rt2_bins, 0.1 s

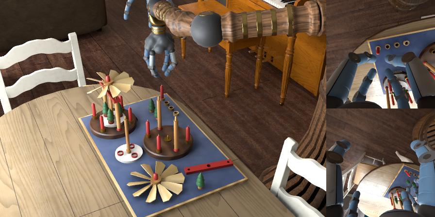R 684 -493 310, 0 0 -100, 0 100 0, 195, tips 0 -110 179, 109 0 179, 0 109 179, -109 0 179. L 658 -217 167, 0 1 -100, -83 56 1, 40, tips 0 29 179, 29 0 179, 0 -30 179, -30 0 179. Camera 733 1381 1055, -4 -83 -56, -100 7 -3

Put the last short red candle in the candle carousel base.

0 128 128 128 128 128 128 0 128 128 128 128 128 128 128 128 128 128 128 128 127 126 114 128 128 128 203 128 128 128 128 128 128 128 128 128 128 128 128
